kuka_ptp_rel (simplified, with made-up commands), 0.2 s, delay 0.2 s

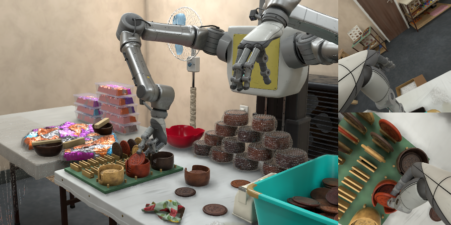R joints 94 47 -119 105 -107 45 90, 569 -188 89, 76 -7 -64, -64 6 -77, 0, tips 16 38 135, 18 60 136, 7 49 68, -11 47 60. L joints 65 71 -39 105 68 -84 45, 698 364 425, 0 0 -100, -100 0 0, 104, tips 9 10 133, 25 -112 135, 6 -113 135, -11 -113 131. Torso joints 732. Base. Camera 1540 912 560, -70 -69 -21, -70 71 0

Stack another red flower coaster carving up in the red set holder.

R: GRIP(8.2)
R: SET_thumb({thumb_x -1.0, thumb_y -4.0, thumb_z -0.3})
R: SET_index({index_x -1.8, index_y 6.5, index_z 0.8})
R: SET_middle({middle_x 0.0, middle_y 0.0, middle_z 2.1})
R: SET_ring({ring_x 0.0, ring_y -2.1, ring_z 5.0})
